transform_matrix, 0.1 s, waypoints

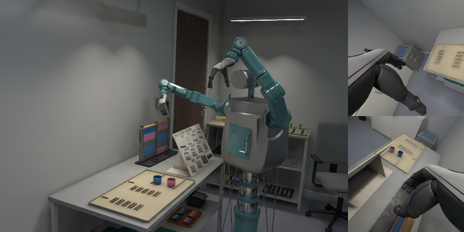R 309 -572 351, -32 14 -93, 81 55 -20, 43, tips 14 18 124, 21 76 126, 4 75 125. L 478 184 624, 0 0 -100, -100 0 0, 96, tips 15 12 123, 21 -106 124, 4 -106 125. Base. Camera 1494 1355 750, -53 -83 -18, -84 54 4
right matrix: -0.483 0.813 -0.325 0.309 0.825 0.547 0.145 -0.572 0.295 -0.198 -0.935 0.351; gripper: 0.043; thumb: 0.014 0.018 0.124; index: 0.021 0.076 0.126; middle: 0.004 0.075 0.125
left matrix: 0.001 -1.000 -0.003 0.478 -1.000 -0.001 0.001 0.184 -0.001 0.003 -1.000 0.624; gripper: 0.096; thumb: 0.015 0.012 0.123; index: 0.021 -0.106 0.124; middle: 0.004 -0.106 0.125
base: 0.000 0.000 0.000

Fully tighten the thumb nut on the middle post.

right matrix: -0.792 0.603 -0.095 0.340 0.604 0.797 0.027 -0.562 0.092 -0.036 -0.995 0.361; thumb: 0.015 0.018 0.124; index: 0.021 0.075 0.125; middle: 0.004 0.076 0.125
left matrix: 0.000 -1.000 0.000 0.479 -1.000 0.000 0.000 0.183 0.000 0.000 -1.000 0.624
